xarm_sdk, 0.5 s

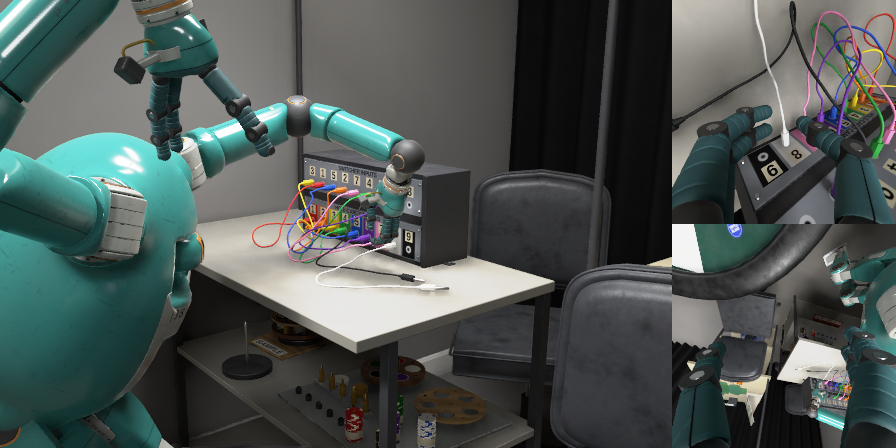R 280 -403 393, 25 25 -94, -83 55 -7, 126, tips 0 -75 146, 12 74 147, -12 74 147. L 511 387 91, -26 51 -82, -40 72 57, 26, tips 0 22 145, 12 -21 147, -12 -21 147. Base. Camera 422 -1218 490, 0 97 -23, 100 0 0
right.set_servo_cartesian([279.7, -402.8, 392.6, -175.6, 19.9, -122.3])
right.set_gripper_position(850)
right.move_thumb(0.0, -74.9, 145.6)
right.move_index(11.5, 73.7, 146.7)
right.move_middle(-11.5, 73.7, 146.7)
left.set_servo_cartesian([510.7, 386.9, 91.3, 145.3, 0.8, -151.7])
left.set_gripper_position(175)
left.move_thumb(0.0, 22.4, 145.1)
left.move_index(11.5, -20.9, 146.5)
left.move_middle(-11.5, -20.7, 146.7)
base.move(0.0, 0.0, 0.0)

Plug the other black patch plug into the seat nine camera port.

right.set_servo_cartesian([280.0, -402.3, 392.3, -175.6, 19.8, -122.3])
right.move_index(11.5, 73.6, 146.8)
right.move_middle(-11.5, 73.6, 146.8)
left.set_servo_cartesian([526.9, 363.4, 115.6, 152.5, 0.8, -165.1])
left.move_thumb(0.0, 22.5, 145.1)
left.move_index(11.5, -21.0, 146.4)
left.move_middle(-11.5, -20.9, 146.5)
